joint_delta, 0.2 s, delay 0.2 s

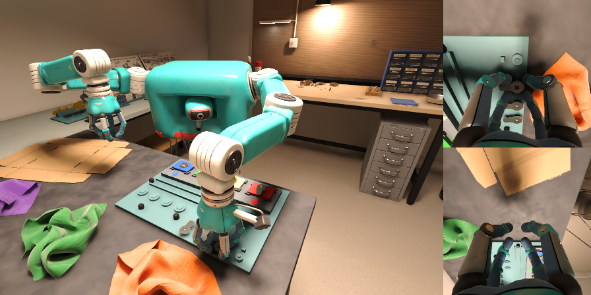R joints 93 58 -59 114 104 -101 -40, 409 -175 942, 0 -1 -100, -47 88 -1, 23, tips 0 -19 123, 19 0 123, 0 18 123, -19 0 124. L joints 88 33 -63 42 -98 94 55, 641 228 827, 0 -1 -100, 88 48 -1, 29, tips 0 21 123, 21 0 123, 0 -22 123, -22 0 123. Torso joints 305. Base. Camera 954 319 1221, -86 -22 -46, -23 97 -3

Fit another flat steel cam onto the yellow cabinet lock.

R500500500500500500500501t500500500i500500500m500500500r499500500 L499498499497499497498499t500498500i498500500m500502500r503500500 B500500500
